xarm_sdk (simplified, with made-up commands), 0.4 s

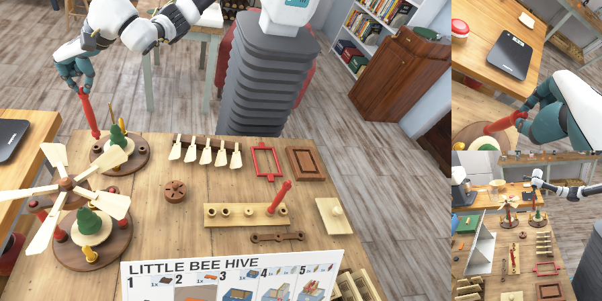R 412 -655 301, 3 -2 -100, -14 -99 1, 1, tips 15 34 124, 17 56 125, 7 45 63, -10 43 56, -22 42 51. Base. Camera 976 -423 714, -64 21 -74, 13 98 17
arm.set_servo_cartesian([412.0, -654.8, 301.4, 179.3, -1.8, -8.2])
arm.set_gripper_position(11)
arm.move_thumb(15.4, 34.2, 124.0)
arm.move_index(16.6, 55.9, 125.2)
arm.move_middle(6.6, 45.0, 62.6)
arm.move_ring(-10.0, 43.0, 55.7)
arm.move_little(-22.0, 42.1, 51.0)
base.move(0.0, 0.0, 0.0)

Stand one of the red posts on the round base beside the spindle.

arm.set_servo_cartesian([384.5, -683.9, 241.0, 179.7, -0.1, -21.2])
arm.set_gripper_position(0)
arm.move_thumb(16.8, 44.6, 120.2)
arm.move_index(17.8, 45.3, 121.2)
arm.move_middle(6.6, 45.1, 63.1)
arm.move_ring(-10.1, 43.3, 55.4)
arm.move_little(-21.4, 41.6, 51.0)
